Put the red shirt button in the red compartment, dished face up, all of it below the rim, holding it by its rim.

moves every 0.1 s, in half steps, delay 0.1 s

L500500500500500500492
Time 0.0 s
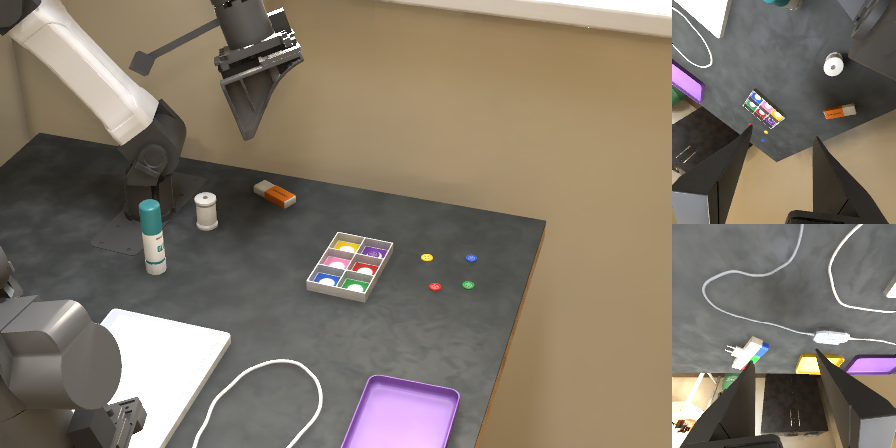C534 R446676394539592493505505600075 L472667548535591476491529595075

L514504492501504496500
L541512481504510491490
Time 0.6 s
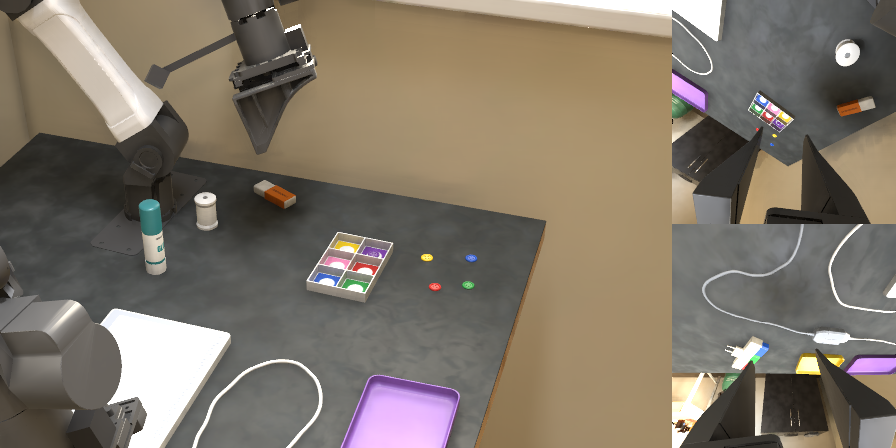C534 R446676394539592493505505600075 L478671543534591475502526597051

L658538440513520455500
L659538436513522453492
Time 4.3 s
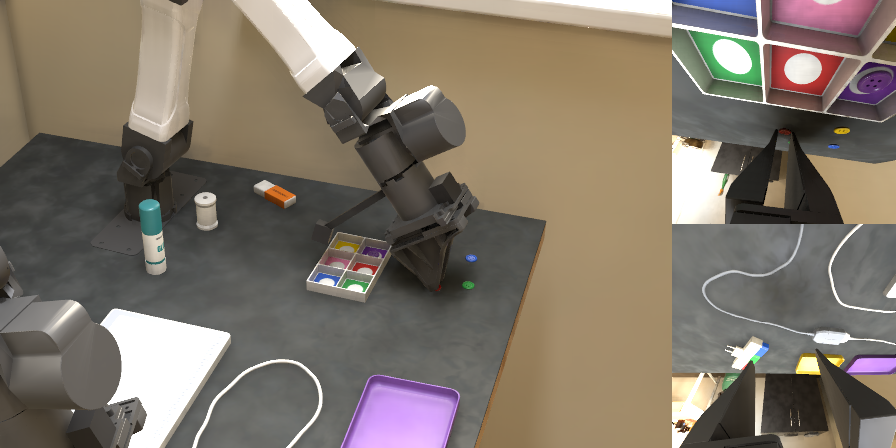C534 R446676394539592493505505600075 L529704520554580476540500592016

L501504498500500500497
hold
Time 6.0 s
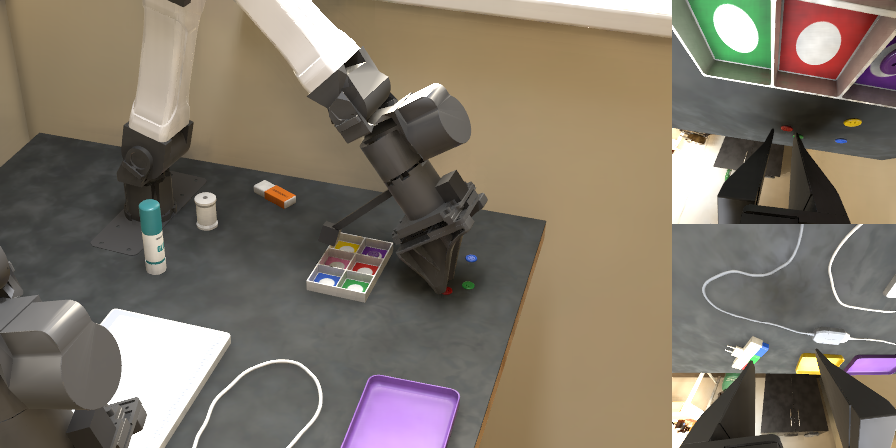C534 R446676394539592493505505600075 L531703518556579474541501591025

L504508501
hold
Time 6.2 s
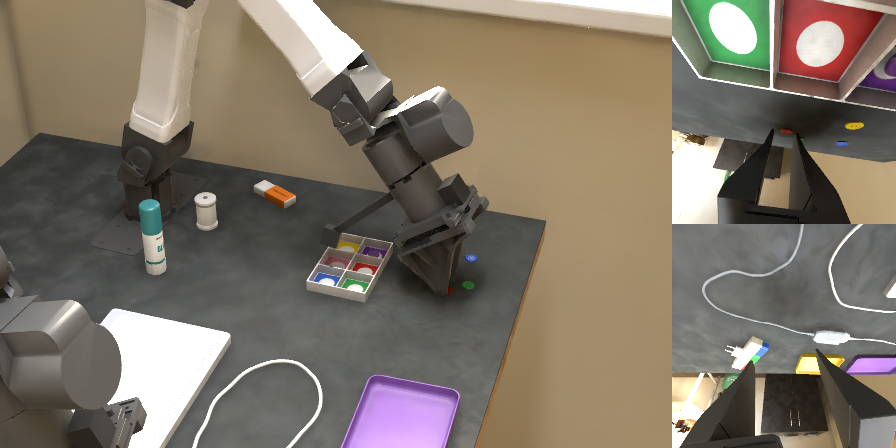C534 R446676394539592493505505600075 L532704517555579475541501591025

hold
L504504501
L507504502502500499497
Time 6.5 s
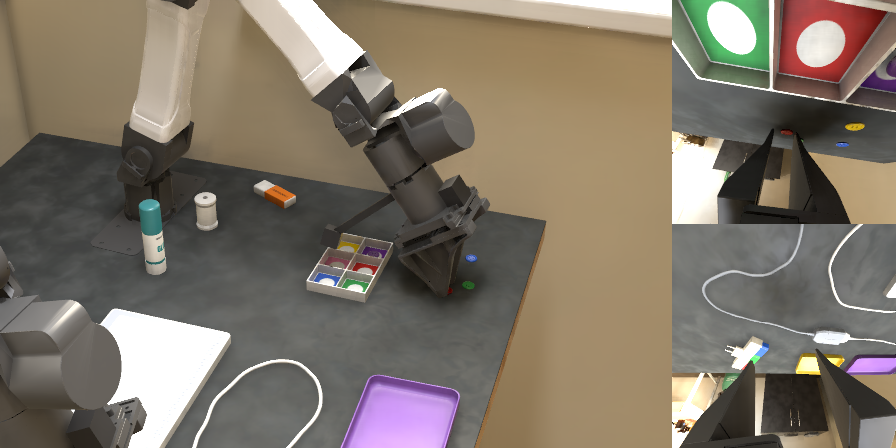C534 R446676394539592493505505600075 L532704517555580475541501591025

L507506502
hold
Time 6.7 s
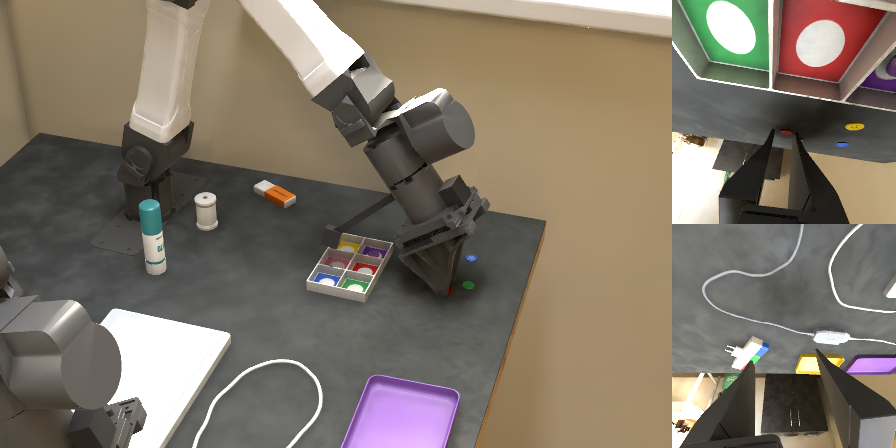C534 R446676394539592493505505600075 L532704518555580475541500591022

L506506500
hold
L506506500
hold
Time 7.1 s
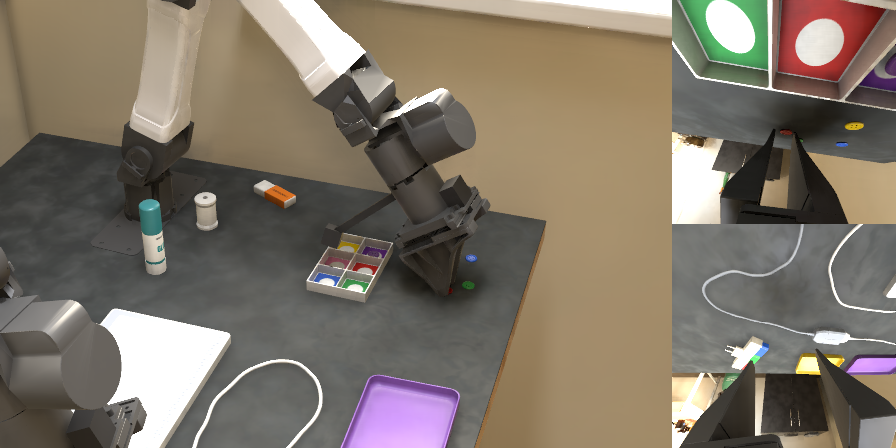C534 R446676394539592493505505600075 L532704518555580475540500591022

L506504500
L506498500499500498500
L508490498499498496500
hold
L508492500
L508498500499498498500
L506502500500498500500
L506504500
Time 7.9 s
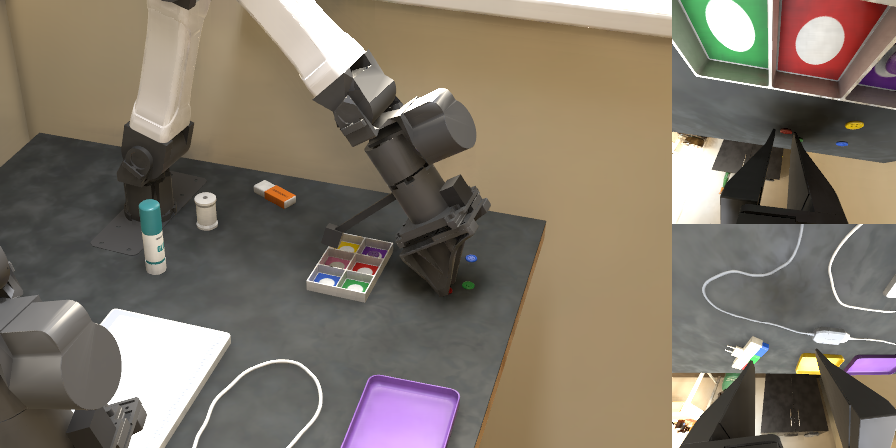C534 R446676394539592493505505600075 L532704518555580475540500592022

L504506501
hold
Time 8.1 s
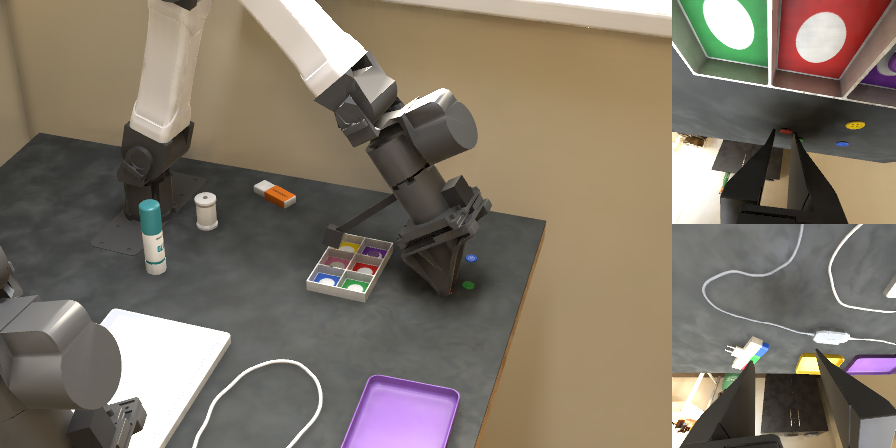C534 R446676394539592493505505600075 L533704518555580475540500592022

hold
L504504501500500500497
hold
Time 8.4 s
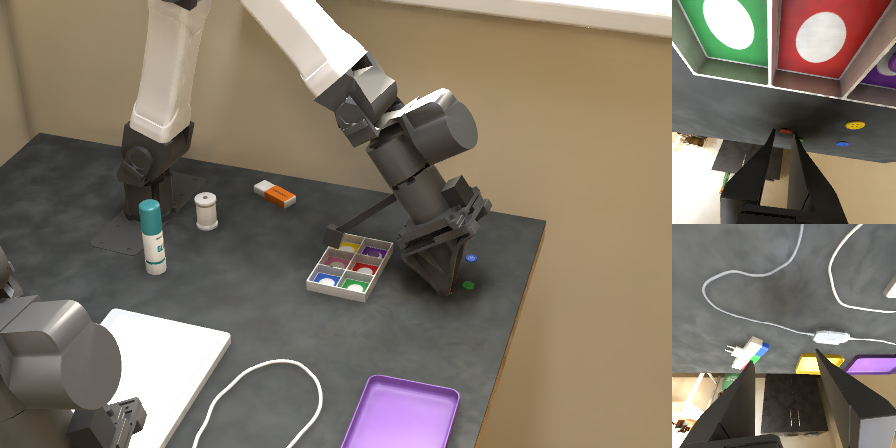C534 R446676394539592493505505600075 L533704518555580476540500592021

L504504499500500500497
hold
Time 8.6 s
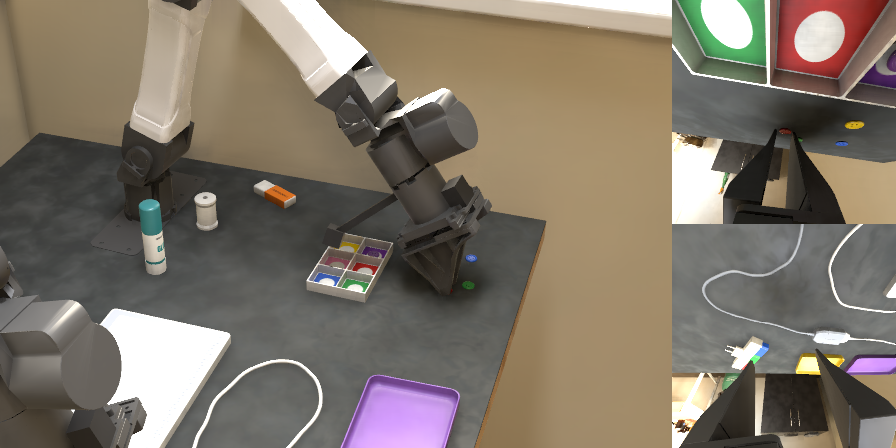C534 R446676394539592493505505600075 L533704518555580476540500592016

L501504498500500500497
hold
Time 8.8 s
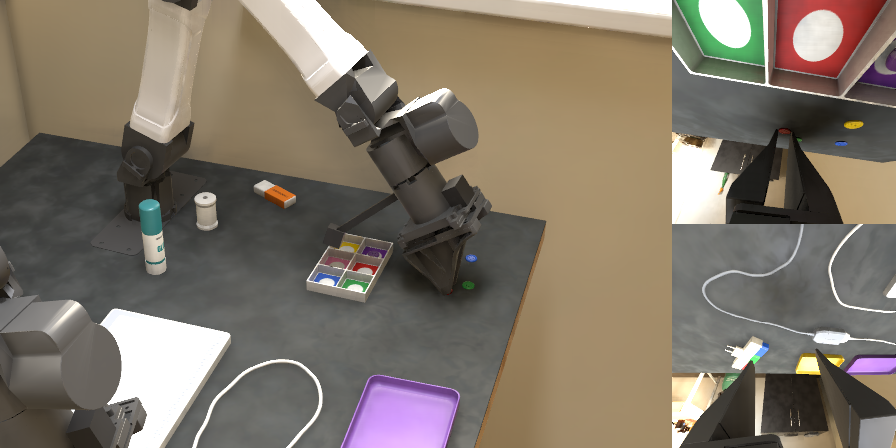C534 R446676394539592493505505600075 L533704518555580476540500592014

hold
L502504499
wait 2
L498486499498500499500
L490468501497498495500
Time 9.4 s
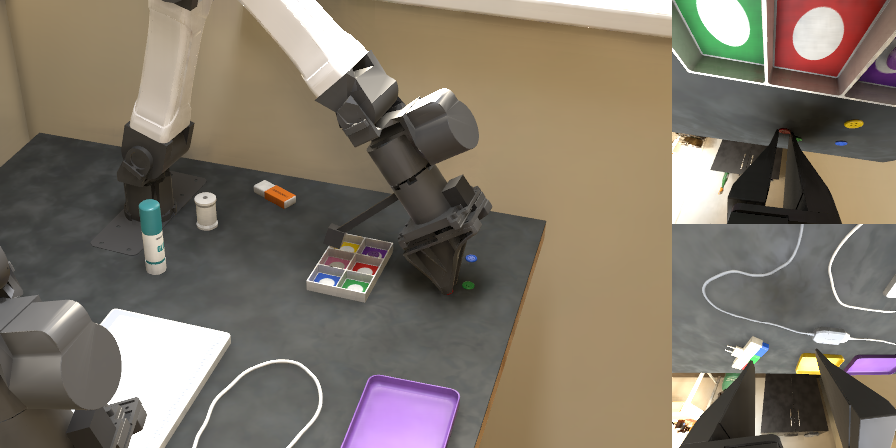C534 R446676394539592493505505600075 L533704518555580476540500592014

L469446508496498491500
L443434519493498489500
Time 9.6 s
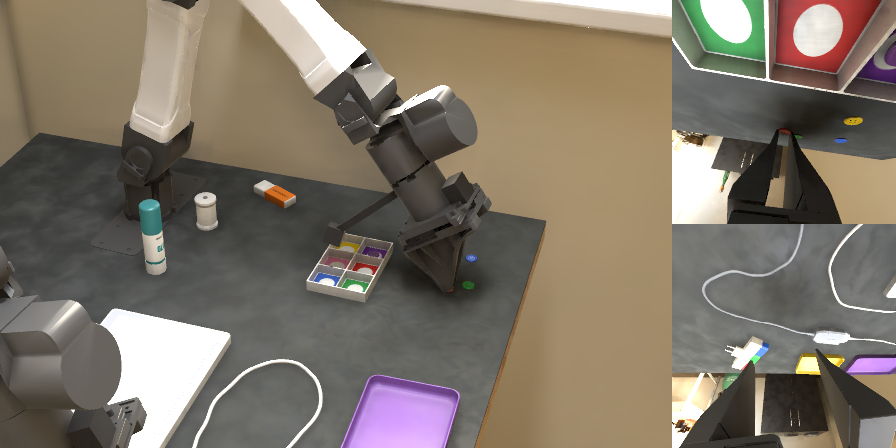C534 R446676394539592493505505600075 L533702518556579475540500592014

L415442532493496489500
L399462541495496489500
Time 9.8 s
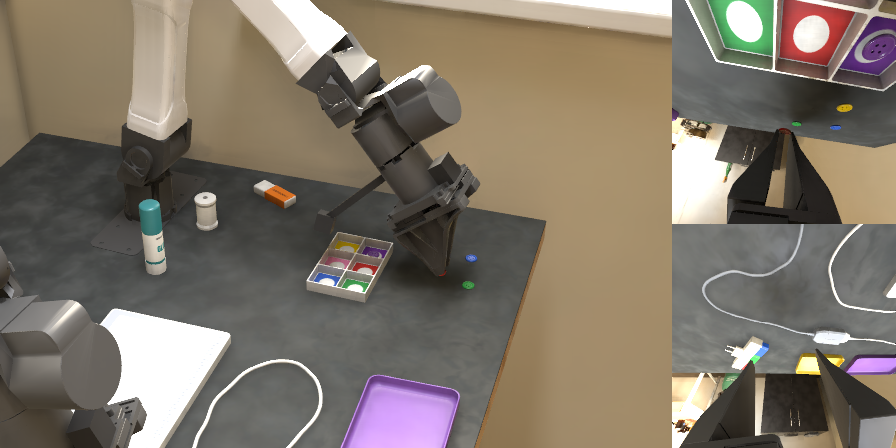C534 R446676394539592493505505600075 L529696519560576473540500592015

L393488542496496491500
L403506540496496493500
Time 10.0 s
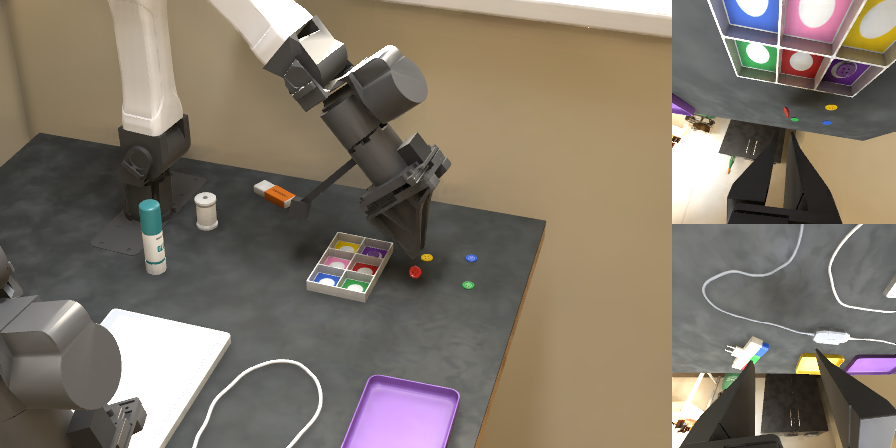C534 R446676394539592493506505600075 L521693522562573472540501592013

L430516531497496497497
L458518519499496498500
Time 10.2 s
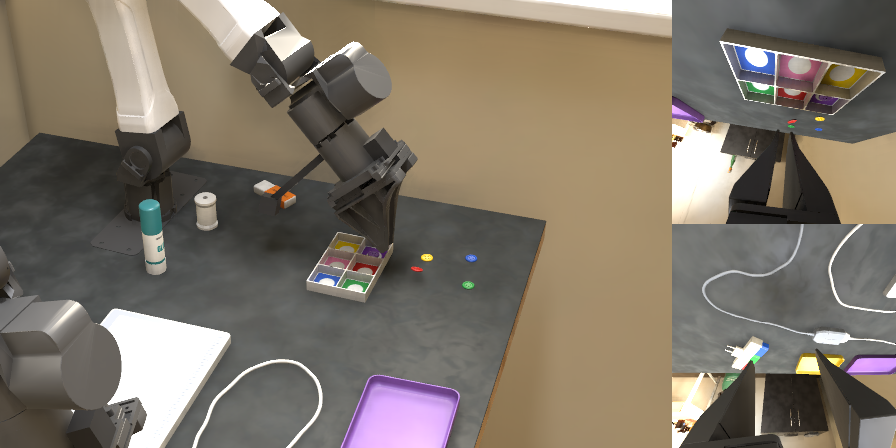C534 R446676394539592493506505600075 L512694525562573472540501592012

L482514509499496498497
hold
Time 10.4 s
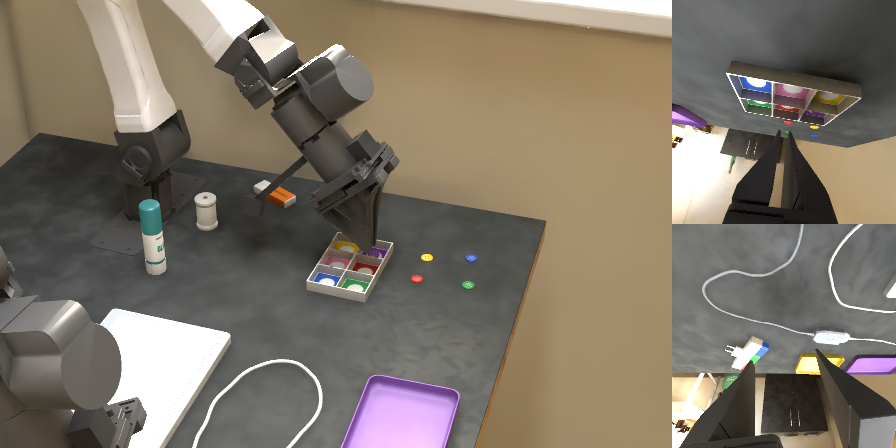C534 R446676394539592493505505600075 L508696527562574472540501592003

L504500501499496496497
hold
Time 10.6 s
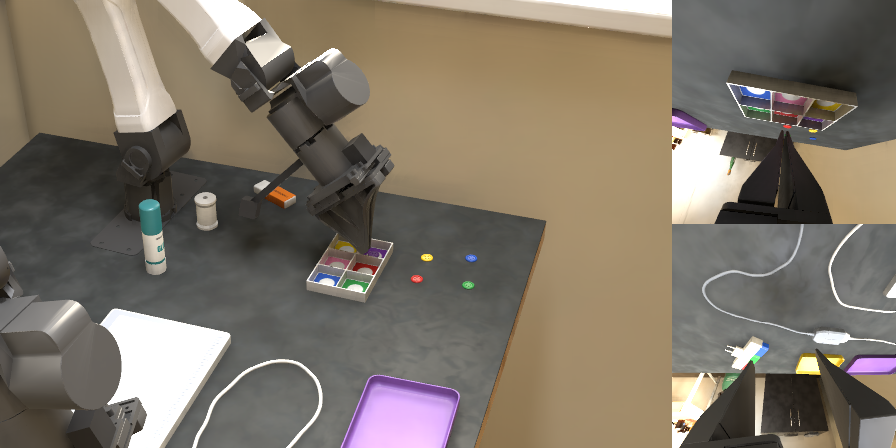C534 R446676394539592493505505600075 L507697527562574473540501592000

L500500500501500502526
L508500498505500511500
